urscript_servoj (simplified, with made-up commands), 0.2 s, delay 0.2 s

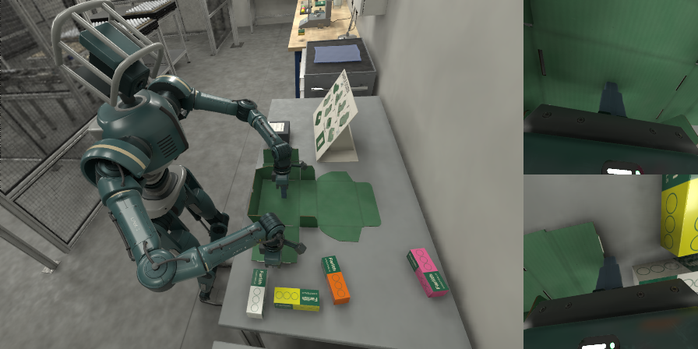R joints 59 50 -72 88 70 -85 37, 487 -297 901, 0 -2 -100, -2 -100 2, 0. L joints 67 15 -83 74 74 -76 57, 498 8 895, 0 -17 -99, -2 -99 17, 0. Torso joints 478. Base. Camera 572 -685 1701, -16 70 -69, 99 11 -11
right: servoj([1.0372, 0.8661, -1.2550, 1.5349, 1.2220, -1.4749, 0.6520])
right: rq_move(255)
left: servoj([1.1682, 0.2627, -1.4567, 1.2989, 1.2886, -1.3263, 0.9968])
left: rq_move(255)
set_torso([0.478])
set_base([0.000, 0.000, 0.0000])

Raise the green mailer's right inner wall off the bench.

right: servoj([1.0861, 0.8384, -1.2292, 1.5776, 1.2572, -1.5520, 0.7002])
left: servoj([1.1513, 0.2551, -1.4633, 1.2732, 1.2854, -1.3060, 0.9814])
set_base([0.000, 0.000, 0.0002])
